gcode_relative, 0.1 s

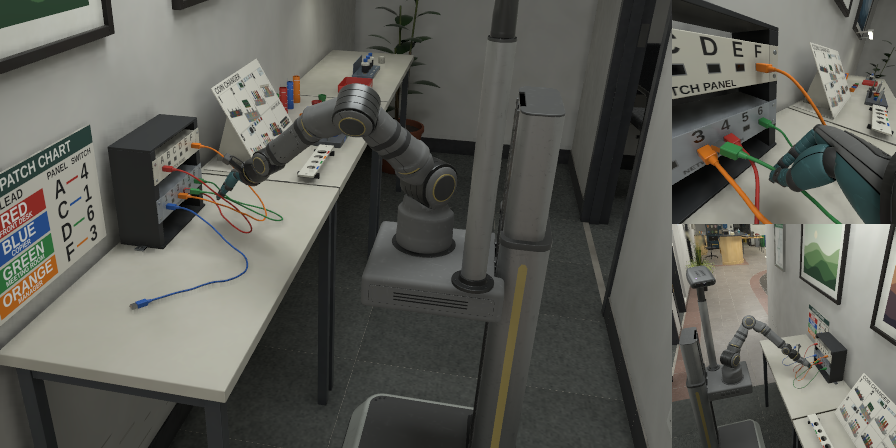R 595 -71 88, 63 18 -76, 28 -96 0, 0, tips 13 34 105, 14 42 105, 6 38 53. Base. Camera -33 1437 797, 19 -88 -44, -98 -22 2

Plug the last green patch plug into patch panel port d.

G91 G1 X-11.5 Y0.4 Z10.0 A0.0 B0.0 C2.6 S0.0
